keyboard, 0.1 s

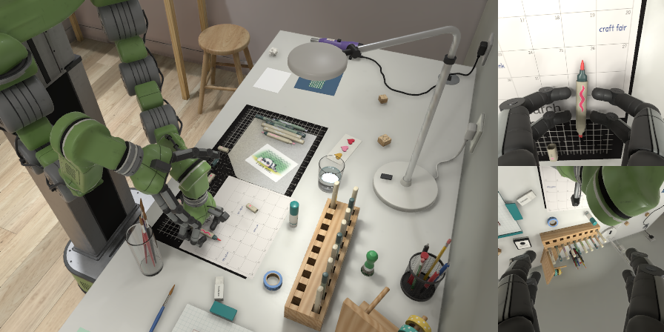R -125 664 554, 70 70 14, 24 -41 88, 126, tips 18 -74 147, 18 74 147, -18 74 147, -18 -74 147. L -161 970 655, 0 100 0, -52 0 -86, 26, tips 18 21 131, 18 -21 131, -18 -21 131, -18 21 131. Base. Camera 973, -3 73 68, 100 4 0

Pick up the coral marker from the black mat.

L> f1 x1 thumb 0 -2 0 index 0 1 0 middle 0 1 0 ring 0 -1 0
